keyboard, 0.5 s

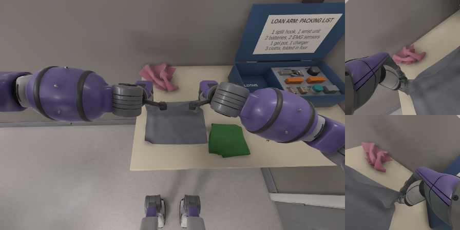R 117 429 313, -1 99 12, 0 -12 99, 0, tips 14 40 125, 20 51 125, 4 49 126, -13 47 122. L -90 428 311, 0 99 12, 0 12 -99, 0, tips 15 -40 125, 20 -53 126, 5 -53 126, -12 -47 122. Base. Head 0 60. Camera 1286, 0 87 50, 100 0 0

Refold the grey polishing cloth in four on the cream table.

R> d2 s38 i3 L> a1 f1 s38 i3
